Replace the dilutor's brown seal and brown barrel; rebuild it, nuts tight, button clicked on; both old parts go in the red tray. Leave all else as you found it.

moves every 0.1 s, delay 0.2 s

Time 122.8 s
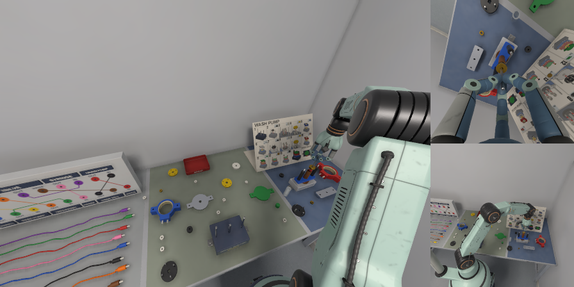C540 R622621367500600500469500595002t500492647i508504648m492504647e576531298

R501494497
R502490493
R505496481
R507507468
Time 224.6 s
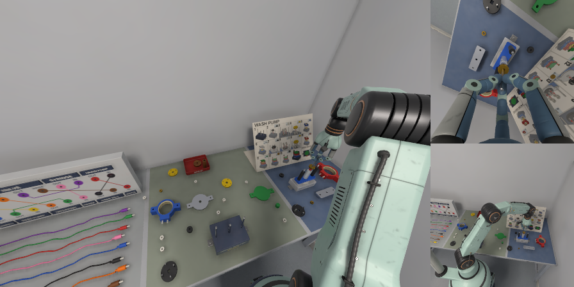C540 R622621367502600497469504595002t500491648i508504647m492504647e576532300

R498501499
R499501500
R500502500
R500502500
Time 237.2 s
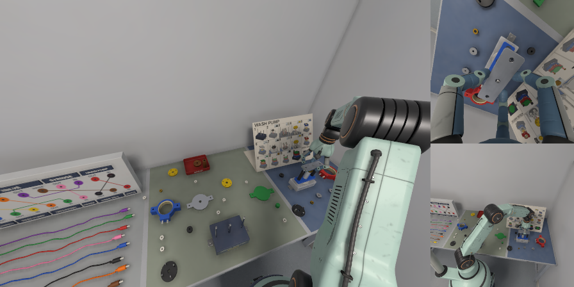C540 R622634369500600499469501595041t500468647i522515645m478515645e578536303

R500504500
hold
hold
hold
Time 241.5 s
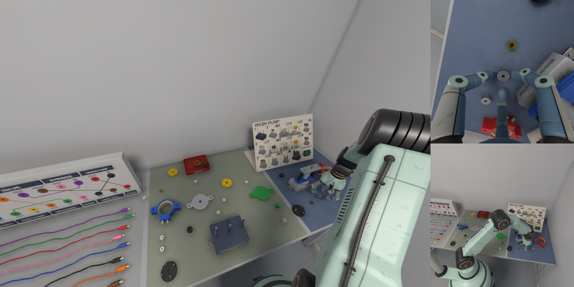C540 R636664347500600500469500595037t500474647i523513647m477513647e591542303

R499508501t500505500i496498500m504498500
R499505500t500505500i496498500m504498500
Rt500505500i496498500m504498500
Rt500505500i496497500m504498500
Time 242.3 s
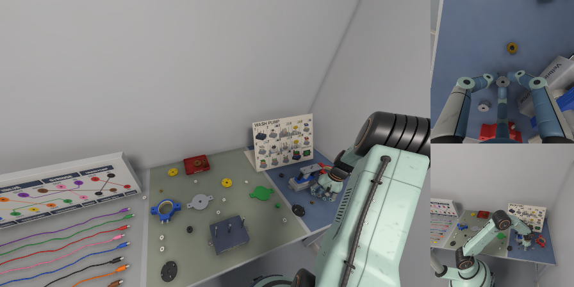C540 R636668347500600500469500595022t500482647i516509647m482510647e592544304

hold
hold
R500487500500492500500t500506498m508495496
R500473501500481500500
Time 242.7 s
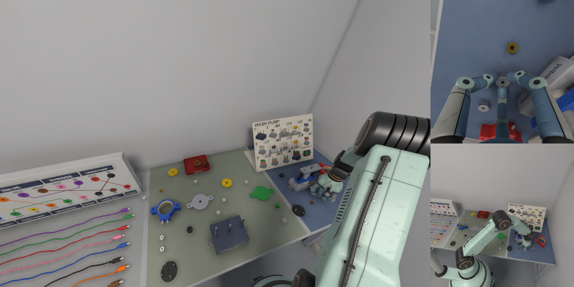C540 R636668347500600500469500595020t500483646i516509647m483510647e592544304

R498461502500469500500
R496455502500459500500
R494452504499454500500t500507497i491495495m510494495
R491451507499451501500t500508496m511493494
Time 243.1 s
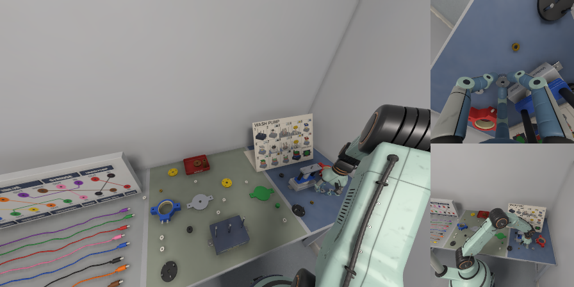C540 R635653348500600500432500573020t500483647i516509647m483510647e587536299

R486454510500451501500i490495494
R481457513500452501500i490495495
R474462518500452500500
R469472522500452500500
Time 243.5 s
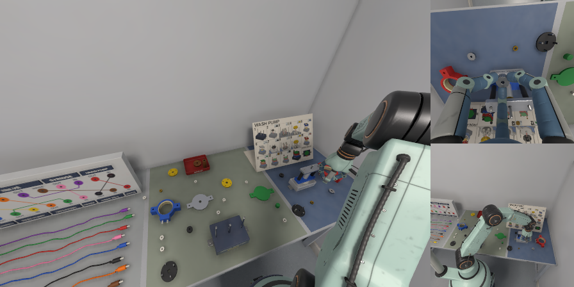C540 R629633352500600500400500508020t500483646i515508646m484510646e579529294

R466487524500453501500
R468502523500458501500
R478512516500470501500
R489516507500482500500
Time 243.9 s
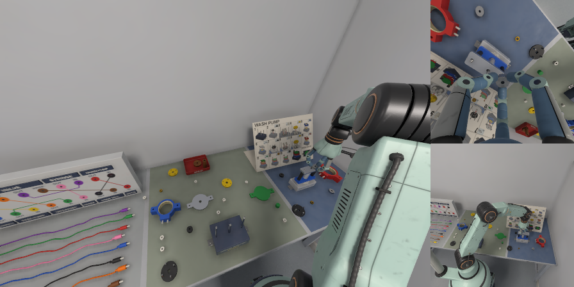C540 R615626361500600500418500443020t500483646i515508646m484510646e572527295

R497511502500492500500t500507497i492497496m509494495
Rt500506498i493498497m507495496
hold
Ri493497497
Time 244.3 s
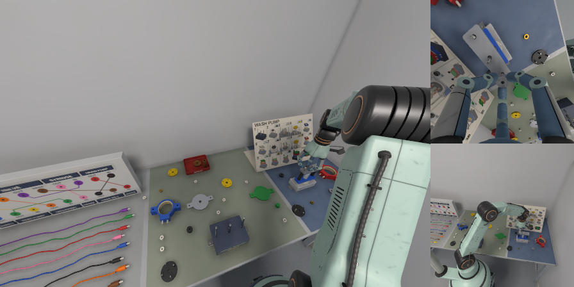C540 R612630363500600499429500430020t500483646i515509646m483510646e572529297

Rm508495496
R501501500
R501503500
R500504500
R500504500
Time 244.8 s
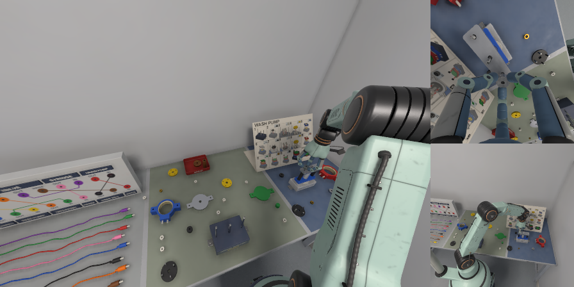C540 R612631363500600500428500430020t500483647i515509646m483510646e572529298

R500504500
R500505500
R500505500
R500504500
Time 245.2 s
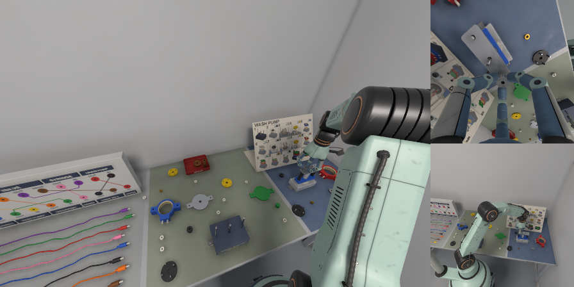C540 R612632363500600500428500430020t500483647i515509646m483510646e572529298

R500500500
Rt500506497i492495497m509494496
hold
hold
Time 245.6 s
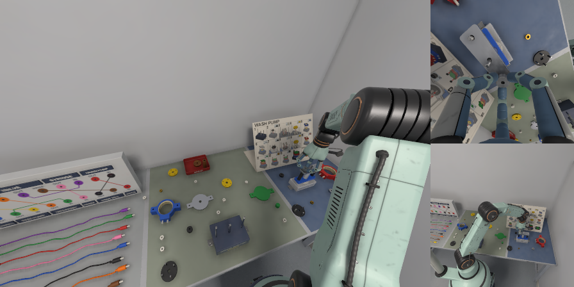C540 R612633364500600500428500430020t500483646i515509646m483510646e573530298

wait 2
R500500500500503500500i493496496m509495496
R499500500500523500500
R499500500500544500500
R499500500500553500500t500507497i491497496m509493496
R499500500500555499500t500508496i489497495m509492495
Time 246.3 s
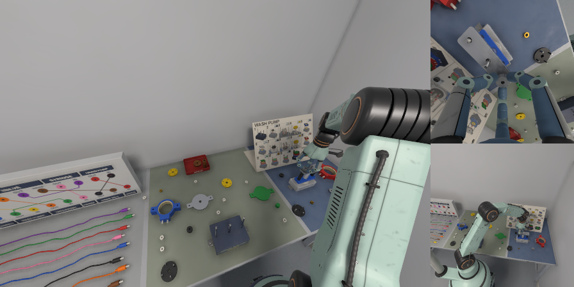C540 R612633364500600500419500442020t500483646i516508646m484510646e572530298

R499500500500555499500t500509496i487497494m510492494
R499500500500555500500m510491494
R500500500500555500500t500510496
R500500501500556500500
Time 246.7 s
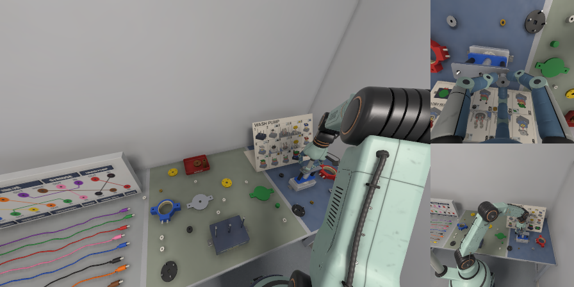C540 R612633363500600500404500528020t500483646i516508646m485510646e572530298

R500500501500556500500
R500500501500555500500
R500500501500556499500
R500500501500555499500
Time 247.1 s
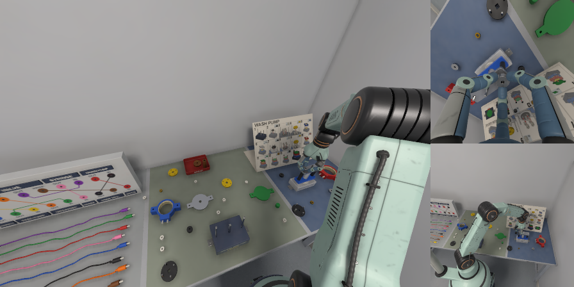C540 R612633363500600500447500585020t500483646i516508646m484510646e572530298

R501500501500556500500
R501500501500555500500
R501500501500555500500
R501500501500556499500
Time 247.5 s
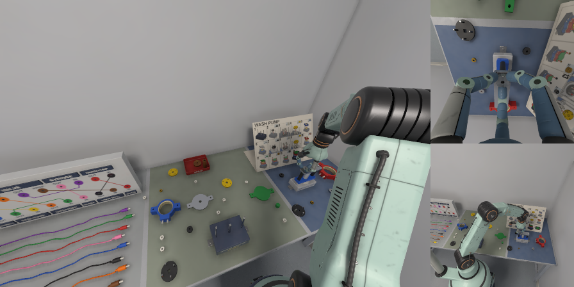C540 R612633363500600500528500596020t500483646i516508646m484510646e572530298

R501500500500555499500i487498494m510491494
R501500500500555499500
R502500500500556500500
R502500500500555500500
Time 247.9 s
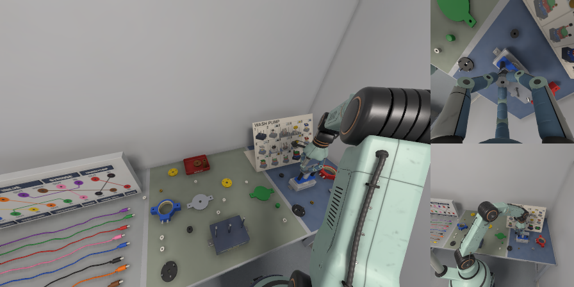C540 R612633363500600500590500544020t500483646i516508646m484509646e572530298

R501500499500556499500
R501500499500556499500
R501500499500556499500
R501500499500555499500
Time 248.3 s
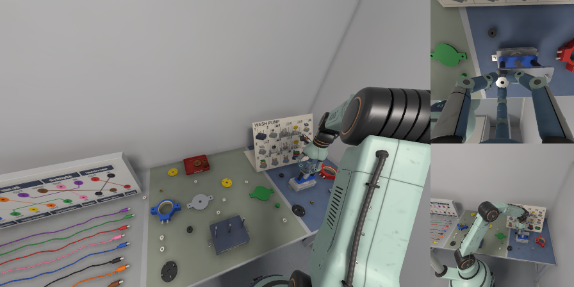C540 R612634364500600500589500454020t500483647i515508646m484509646e572530298

R501500499500555499500
R500500499499556500500
R500500499499556500500
R500500499500552499500
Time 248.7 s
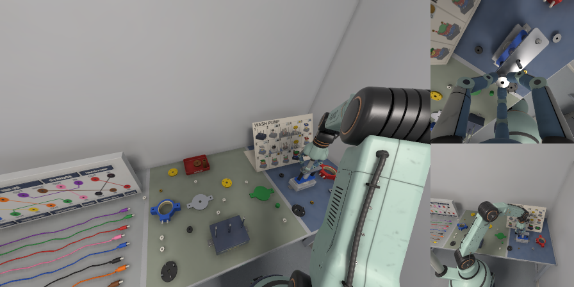C540 R612634364500600500526500403020t500483647i515508646m483509646e573530298

R500500499500532499500
R499500499500512500500
Rt500510495i488497495
hold
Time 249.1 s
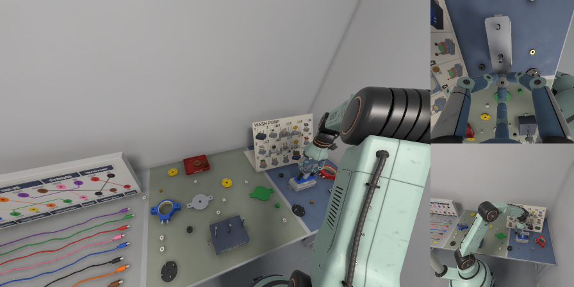C540 R612634364500600500468500405020t500483646i515509646m483509646e572530298

Rt500508497i491498497m509494496
Rt500503499i497499499m503498499
R499500499499494500500t500499500i501500500m499500500
R499499499499475500500t500497500i502502500m497501500
R500498500500455501500t500497500i503502500m497502500
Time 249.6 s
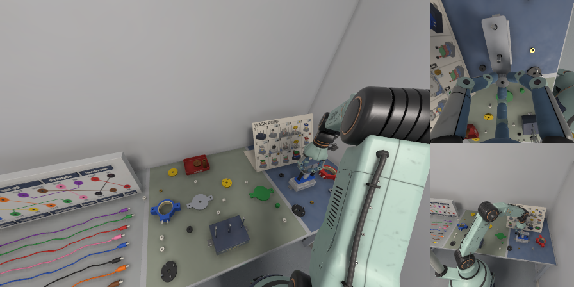C540 R612634364500600500467500406021t500482647i516509646m483509646e572530298

R500497500500446501500
R500497500500444500500t500498500m500501500
R500498500500444500500t500498500
R500500500500445501500
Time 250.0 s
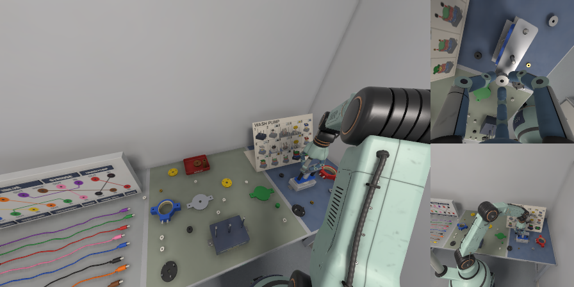C540 R612633363500600499531499405027t500479647i518511646m480511647e572530298

R500500500500444501500i501501500
R500500500500445501500m500501500
R500500500500444501500
R500500500500443501500
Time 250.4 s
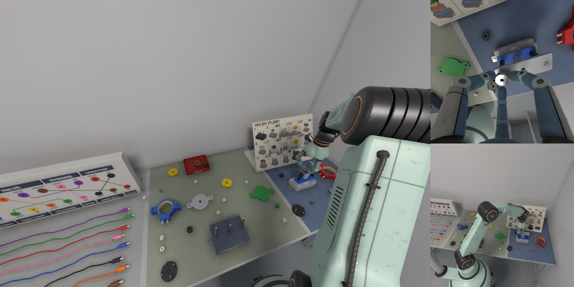C540 R612632363500600499595500468029t500477647i519511646m481511646e572529298

R500500500501444501500
R500500500501445500500
R501500500500445500500
R500500500499444500500
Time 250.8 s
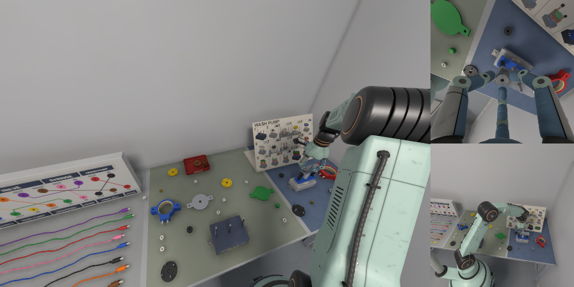C540 R612632363500600500591500541030t500477647i520512646m481512647e572529298

R500500500500445501500
R500500500500444501500
R500500500500444500500
R500500500500444500500
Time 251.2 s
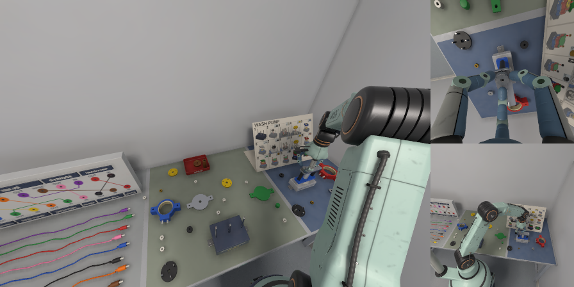C540 R612632363500600500531500595030t500477647i520512646m481512647e572529298

R500500500500445501500
R500500500500445501500
R500500500500444500500
R500500500500444500500
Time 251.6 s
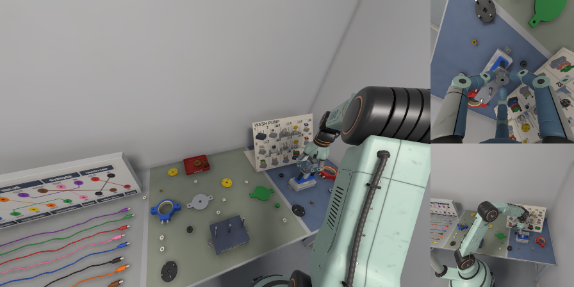C540 R612632363500600500450500587030t500477647i520512646m481512647e572529298

R500500500500445500500
R500500500500445501500
R500501500500445501500
R500502500500444500500
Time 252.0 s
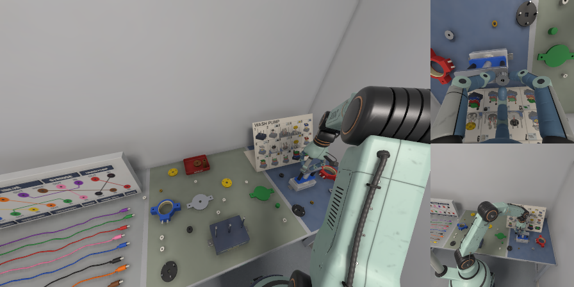C540 R612632363500600500402500521030t500477647i520512646m481512647e572529298

R500503500501445500500
R500503500500449501500
R500502500500467500500
R500500500500488500500
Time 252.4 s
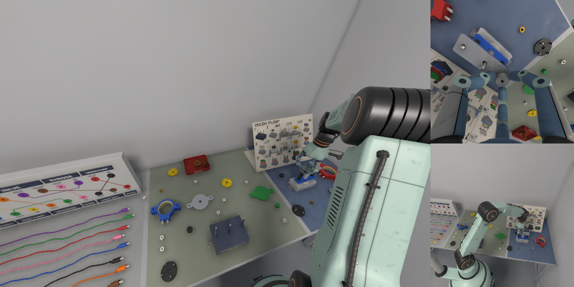C540 R612633363500600500418500442030t500477647i520512646m481512647e572529298

hold
R500500500
Rt500506500i496498500m504497500
R500500500500501500500
R499500500t500506500i496498500m504497500
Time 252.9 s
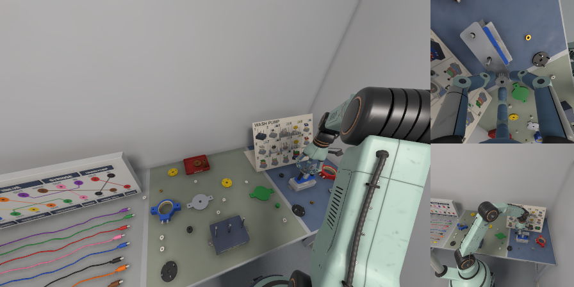C540 R612633363500600500431500427030t500477647i520512646m481512647e572530298

R499500500500503500500t500501500i496497500m500500499
R500500499500509500500t500503499i499499500m502499499
R500500499500527500500t500506497i494497497m507496497
R500500500500545499500t500510495i490495495m511493495
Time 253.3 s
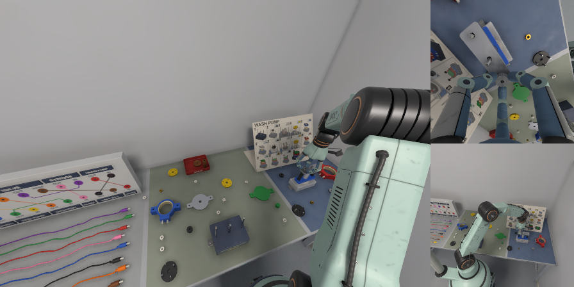C540 R612633363500600500428500430023t500481648i517509647m483510647e572530298

R500500500500553499500i491496495
R500500500500555500500t500510496i490495495m510493495
R500500500500556500500i489494494m511492494
R500500500500556500500t500511495i488494494
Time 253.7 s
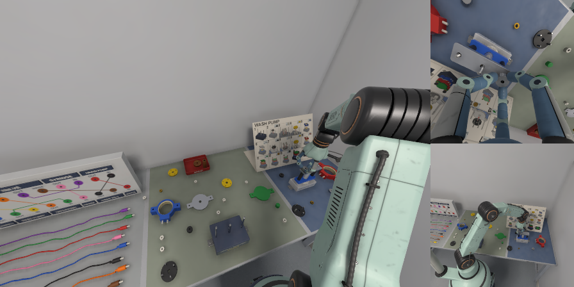C540 R612634363500600500402500478020t500483647i516509646m484510646e572530298

R499500500500556499500m511491494
R499500500500555499500
R500500500500556500500
R500500500500555500500
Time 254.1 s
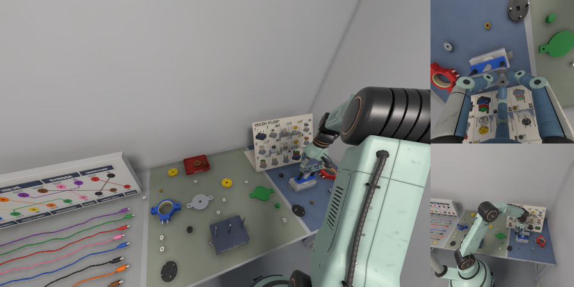C540 R612634363500600500425500566020t500483647i516509646m484510646e572529298

R500500500500555500500
R500500500500555500500
R500500500500556500500
R500500500500556500500
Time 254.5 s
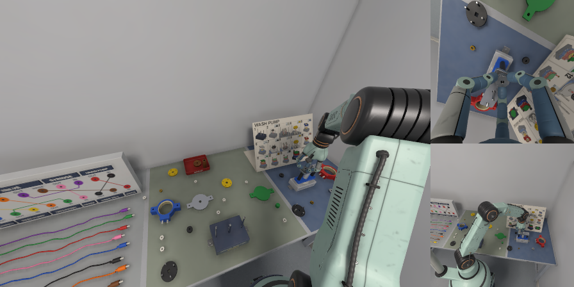C540 R612634363500600500497500600020t500483647i515509646m484509646e572530298

R500500500500556500500
R500500500500555499500
R500500500499555499500
R500500500500556500500
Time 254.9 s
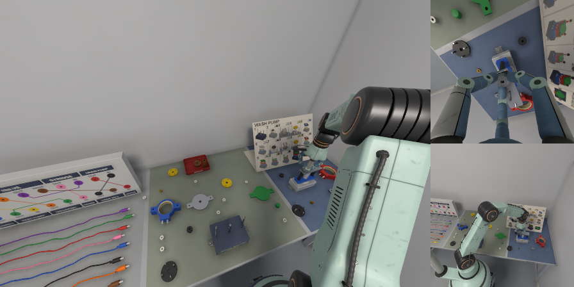C540 R612634363500600500565500576020t500483647i515509646m484509646e572530298

R500500500500556500500
R500500500500555500500
R500500500500555499500
R500500500500555499500
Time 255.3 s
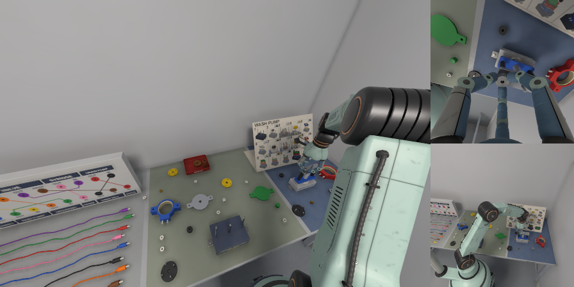C540 R612634363500600500600500503020t500483647i516509646m484509646e572530298

R500500500500555500500
R500500500500555500500
R500500500500555499500
R500500499500556499500
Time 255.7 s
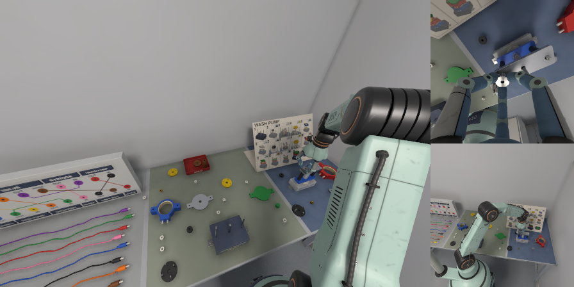C540 R612634363500600500562500422020t500483647i515509646m484509646e572530298

R500500499500556500500
R500500500500552500500
R500500500499532500500
hold
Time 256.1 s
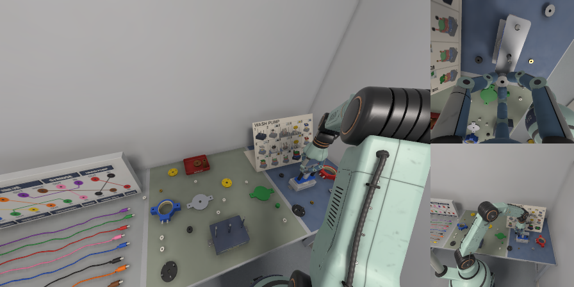C540 R612634363500600500484500401020t500483647i516509646m484509646e572530298

R500500499500502500500
hold
hold
R500499500500499500500t500508497i491496496m508494496
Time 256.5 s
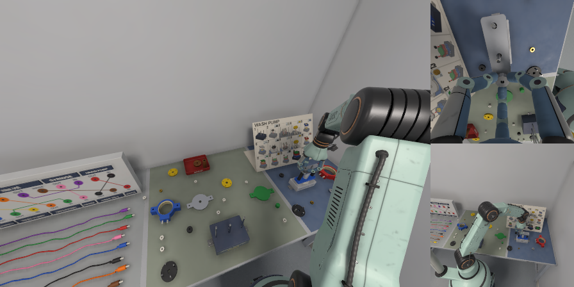C540 R612634363500600500465500406020t500483647i515509646m484509646e572530298

R500499500500495500500t500503499i497498499m503498499
R500498500500476500500t500499500i501500500m499500500
R500497500500456500500t500497500i503501500m497502500
R500497500500446500500t500496500i504502500
